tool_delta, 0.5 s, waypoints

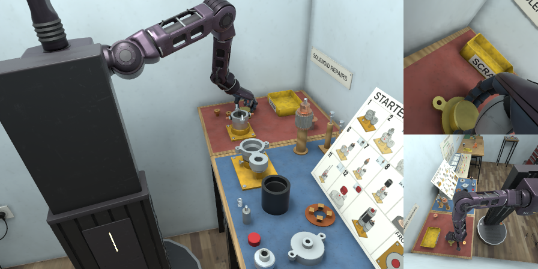R 113 628 1085, 0 100 0, 99 0 13, 38, tips 12 14 104, 20 63 106, 5 64 105, -9 35 47, -18 35 43. Base. Camera 645, -6 56 83, 99 11 0

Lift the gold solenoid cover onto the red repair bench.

R500500501500500500508t500496500i500504500m500505500r500500500l501499501 B500500500
